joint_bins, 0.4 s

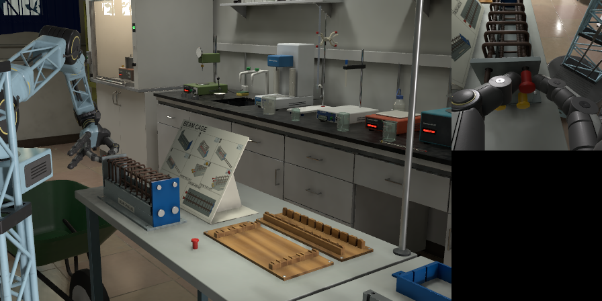R joints 0 67 11 68 -35 107 -107, 692 -60 132, -72 -53 -45, -60 80 0, 12, tips 0 -19 176, 30 121 160, 0 16 178, -30 119 162. Torso joints 608. Base. Camera -1214 -828 621, 96 16 -23, 16 -99 0

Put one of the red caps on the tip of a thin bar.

128 128 128 128 128 128 128 17 128 128 128 128 127 128 128 130 129 128 126 129 128 128 128 128
